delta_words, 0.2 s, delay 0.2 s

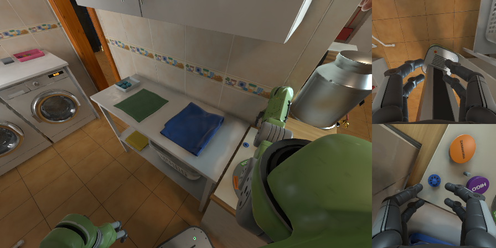R 455 650 556, 0 100 0, -10 0 -99, 44, tips 18 -30 146, 18 30 146, -18 30 146, -18 -29 146. L -265 657 25, 0 100 0, 67 0 74, 40, tips 18 28 147, 18 -28 146, -18 -28 146, -18 28 147. Base. Camera 711, 0 74 68, 100 0 0

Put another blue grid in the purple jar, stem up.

R down 7 near 1 tipaway 0 close 5t500503500i500497500m500497500r500503500 L right 0 close 1i500500500m500500500r500500500 B500500500
